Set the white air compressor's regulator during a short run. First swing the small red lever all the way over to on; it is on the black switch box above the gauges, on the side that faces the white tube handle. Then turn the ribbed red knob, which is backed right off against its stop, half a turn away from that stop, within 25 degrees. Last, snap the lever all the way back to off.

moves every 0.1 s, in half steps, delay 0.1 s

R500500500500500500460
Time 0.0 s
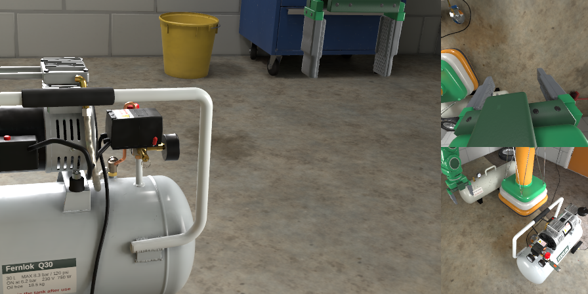C522 R544558465500600500595500532094e506438442

R494500510500496500460
R481502525499492498460
R463508547499484498460
R445514566498474496460
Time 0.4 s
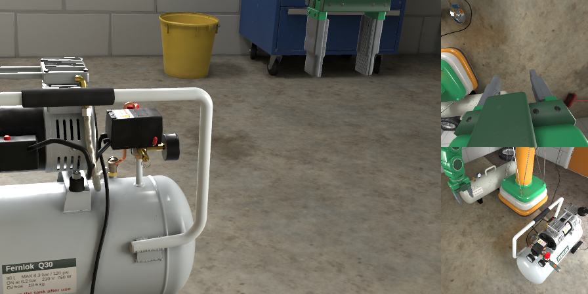C522 R541558469501600500593499536057e504438445

R434516580498466496460
R433516583498462496464
R433516581496460497500
R431516582496456495500
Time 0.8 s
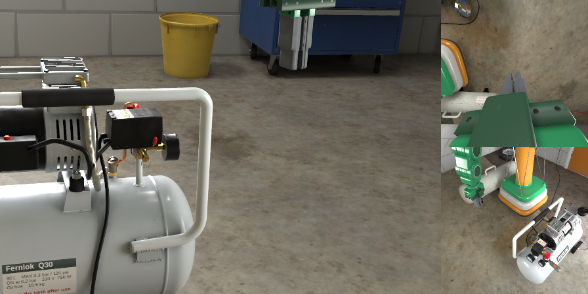C522 R527562486504600498581498559000e494440459

R433516581496454495500
R433516581496454495500
R435516582494452496500
R433516583494450496500
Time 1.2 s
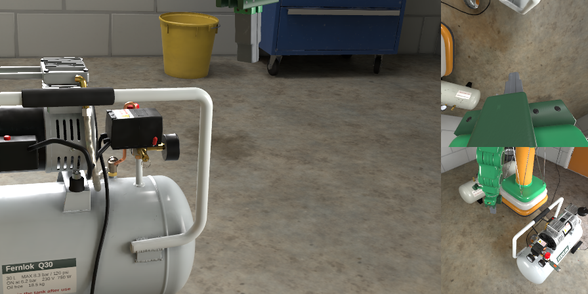C522 R512565505509600496555498584000e480444474

R435516582494452496500e442532546
R433518583494452496500
R433520581495454498500
R435518582495456498500
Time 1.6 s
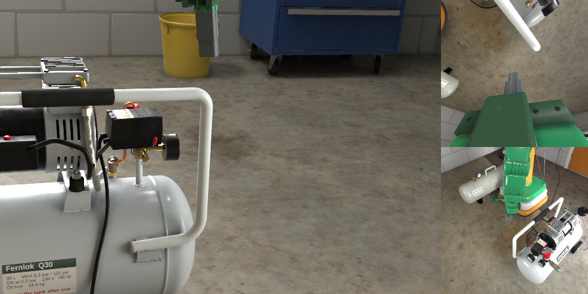C522 R497569523513599494520503598000e467451486

R436526580493456499500
R438536579493458499500
R446550568495464498500
R457564554495468498500
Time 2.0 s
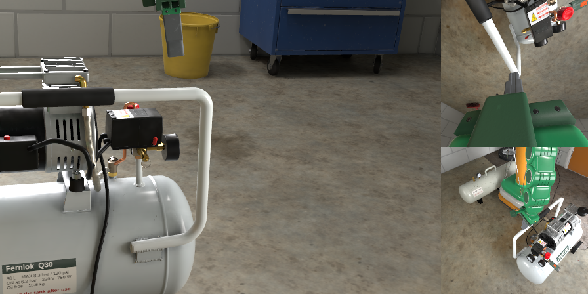C522 R482576540516598493488509599000e457462495

R471566541496474497500
R484560521497482499500
R495544507500488500500
R501520502
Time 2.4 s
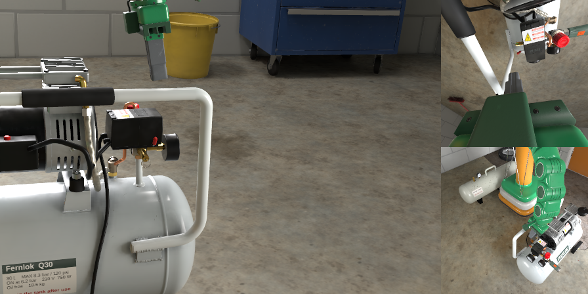C522 R476589547518598492471514595000e452480500

R502504499
hold
hold
R500514500499500498500
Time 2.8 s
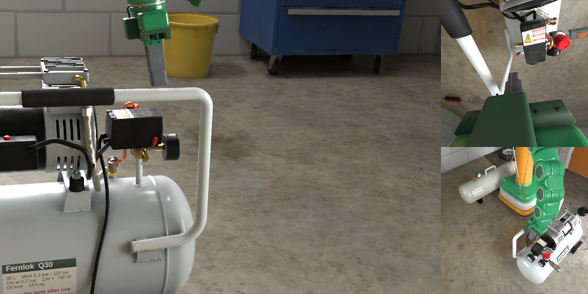C522 R476590548519598493469513594000e452482500

R497530504501500497500e487518515
R495554504e485534519
R496570502501498497500e484554517
R497578499e484564512
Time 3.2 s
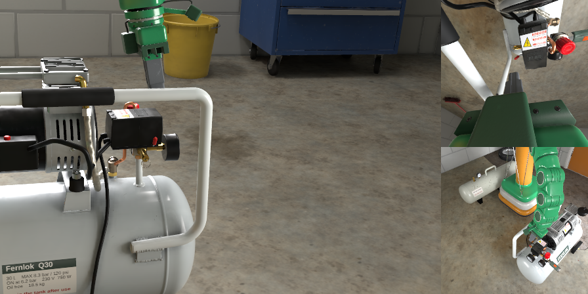C522 R476599548520598493470513594000e450487503

R499572498e483562510
R502558499e487552506
R501546497502500499500e488542503
R504536494e489526505
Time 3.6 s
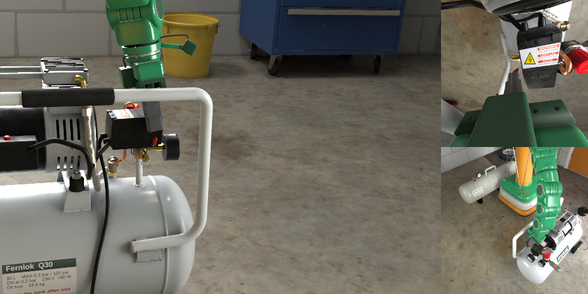C522 R475614548520598493469513594000e446501505

R507528488
R505528491
R503524496
R500506500
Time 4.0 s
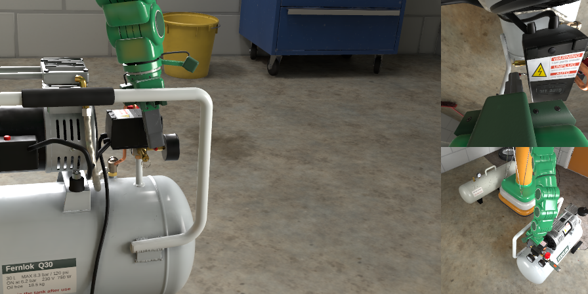C522 R476621546520598493469513594000e445507505

R498482501
R498448505
R498424510
R499422512
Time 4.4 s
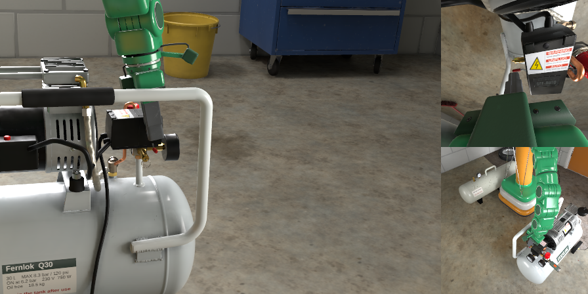C522 R476614547521598494469512594000e445502506

R497440508
R499462507
hold
hold
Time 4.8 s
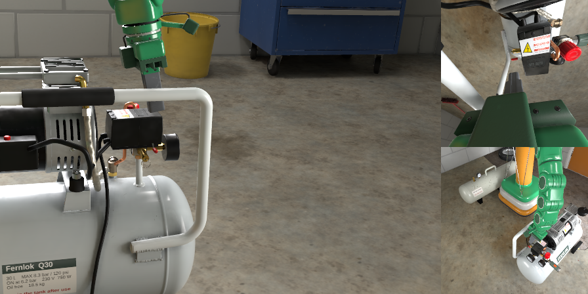C522 R476603548521598494469512594000e445489507

hold
hold
hold
hold
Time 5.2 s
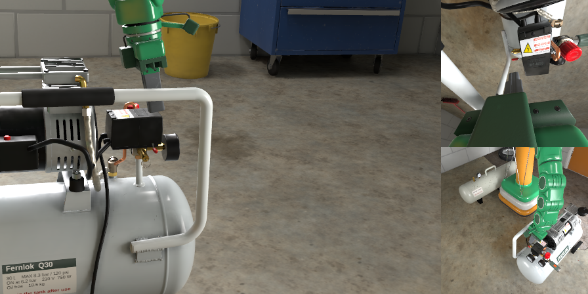C522 R476603548521598494469513594000e445489507

hold
hold
hold
hold
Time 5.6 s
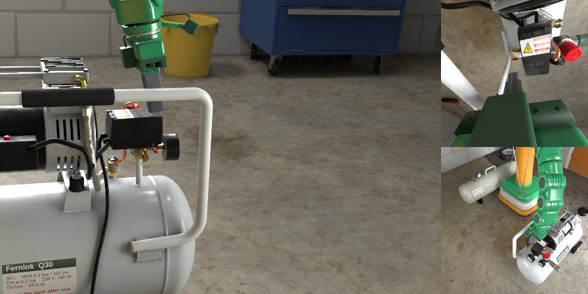C522 R476603548521598494469513594000e445489507

hold
hold
hold
hold
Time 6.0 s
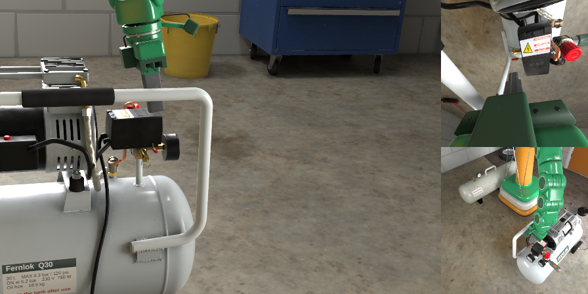C522 R476603548521598494469513594000e445489508

hold
hold
hold
hold
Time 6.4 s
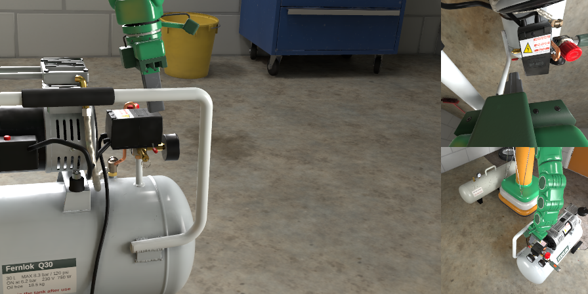C522 R476603548521598494469513594000e445489508

hold
hold
hold
hold
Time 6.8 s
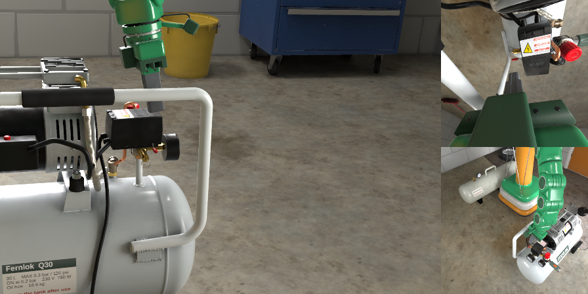C522 R476603548521598494469513594000e445489508

hold
hold
hold
hold
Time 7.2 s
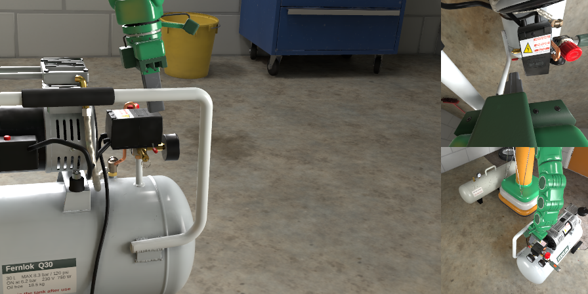C522 R476603548521598494469513594000e445489508

hold
hold
hold
hold
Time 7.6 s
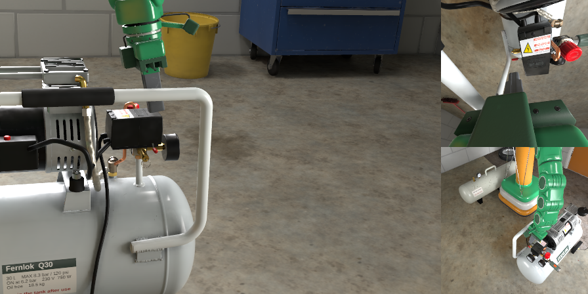C522 R476603548521598494469513594000e445489508

hold
hold
hold
hold
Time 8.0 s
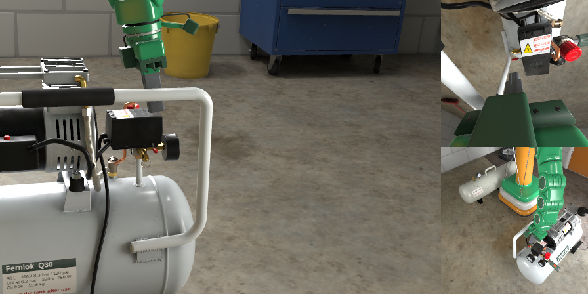C522 R476603548521598494469513594000e445489508

hold
hold
hold
hold
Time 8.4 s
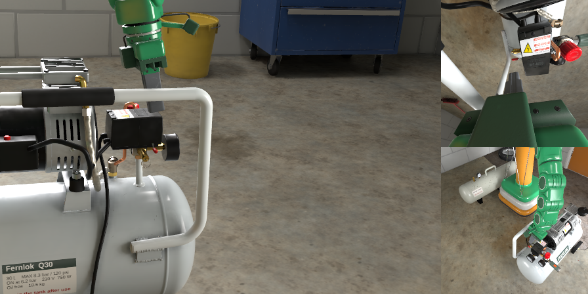C522 R476603548521598494469513594000e445489508

hold
hold
hold
hold
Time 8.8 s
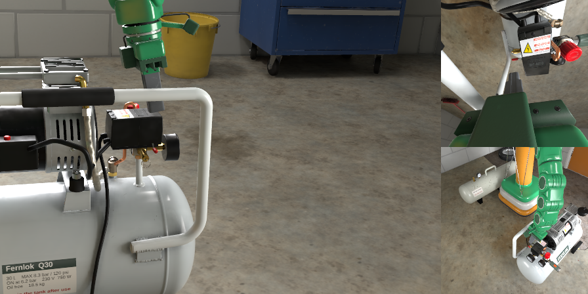C522 R476603548521598494469513594000e445489508

hold
hold
hold
hold
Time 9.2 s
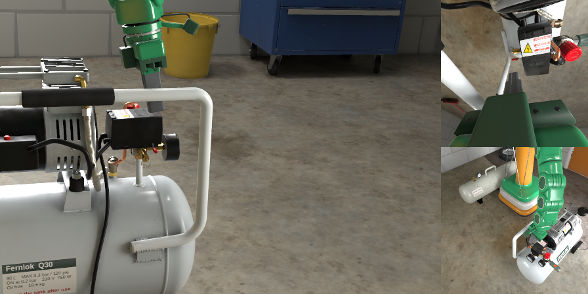C522 R476603548521598494469513594000e445489508

hold
hold
hold
hold
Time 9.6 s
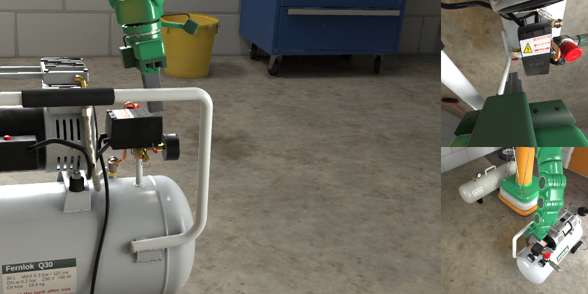C522 R476603548521598494469513594000e445489508

hold
hold
hold
hold
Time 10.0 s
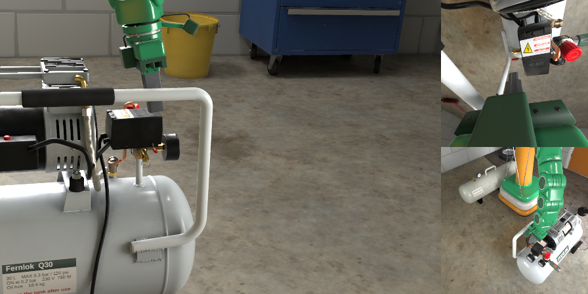C522 R476603548521598494469513594000e445489508

hold
hold
hold
hold
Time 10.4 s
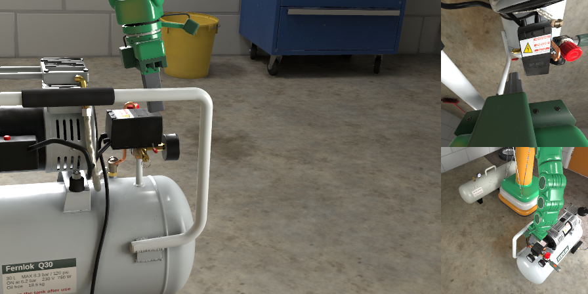C522 R476603548521598494469513594000e445489508

hold
hold
hold
hold
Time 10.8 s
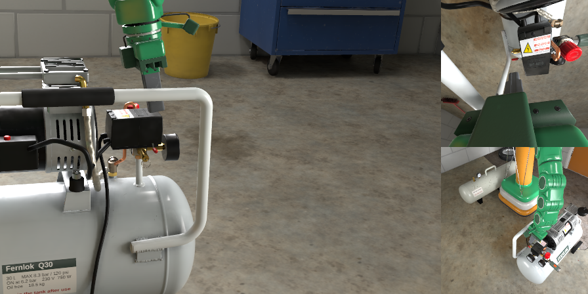C522 R476603548521598494469513594000e445489508

hold
hold
hold
hold
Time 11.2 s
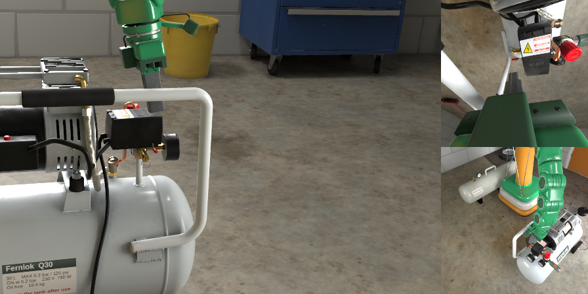C522 R476603548521598494469513594000e445489508

hold
hold
hold
hold
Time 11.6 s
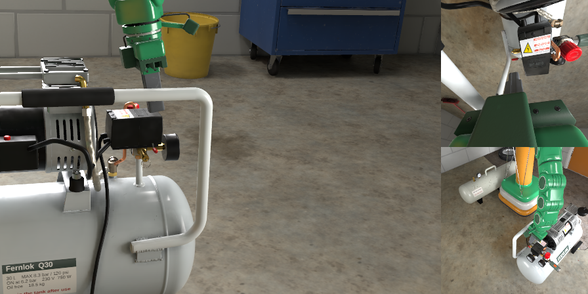C522 R476603548521598494469513594000e445489508

hold
hold
hold
hold
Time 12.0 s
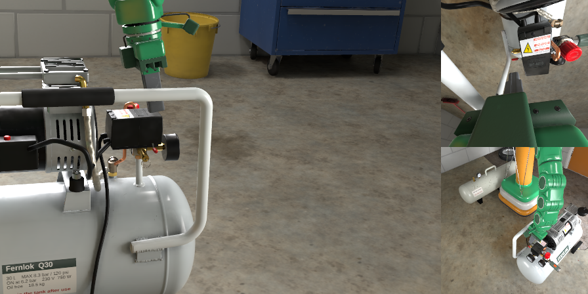C522 R476603548521598494469513594000e445489508

hold
hold
hold
hold
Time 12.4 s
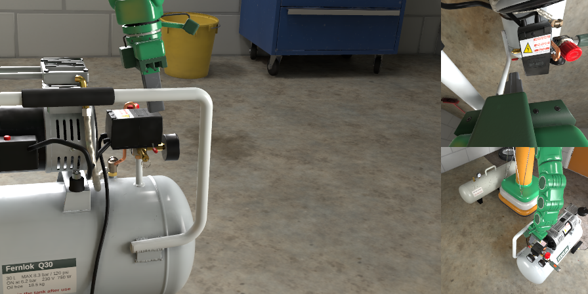C522 R476603548521598494469513594000e445489508

hold
hold
hold
hold
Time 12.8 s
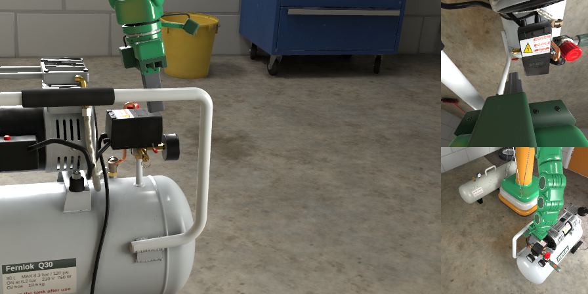C522 R476603548521598494469513594000e445489508

hold
hold
hold
hold
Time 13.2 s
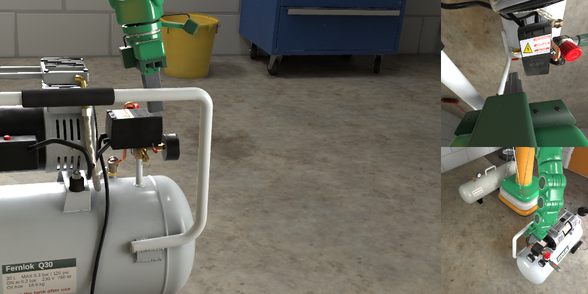C522 R476603548521598494469513594000e445489508

hold
hold
hold
hold
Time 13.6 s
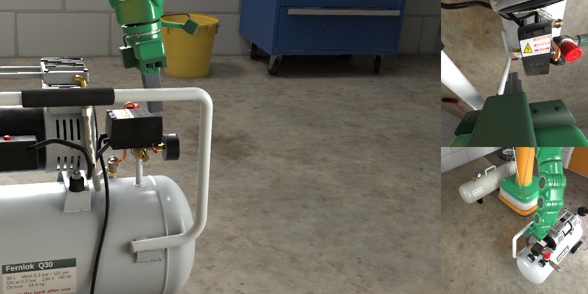C522 R476603548521598494469513594000e445489508

hold
hold
hold
hold
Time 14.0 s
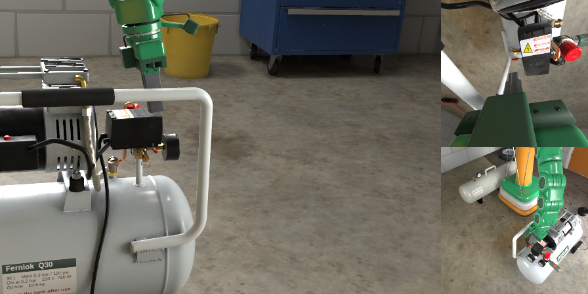C522 R476603548521598494469513594000e445489508

hold
hold
R498498501500502500540
R494492510505510502540
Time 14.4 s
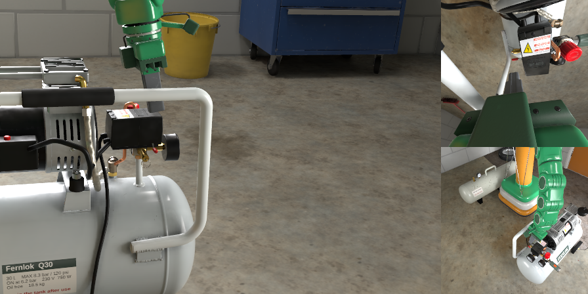C522 R476603548521598493469513594000e445489508

R484486523512520503538
R474480539522542505500
R464476555531564509500
R461476563536576514500
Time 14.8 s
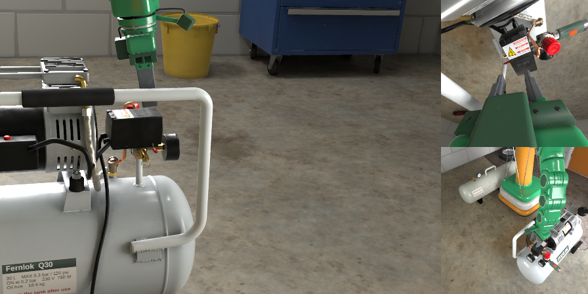C522 R471600555517599501493500600042e444486509

R457484563538580519500
R456500566535580523500
R455518564531570523500
R472542549521544516500
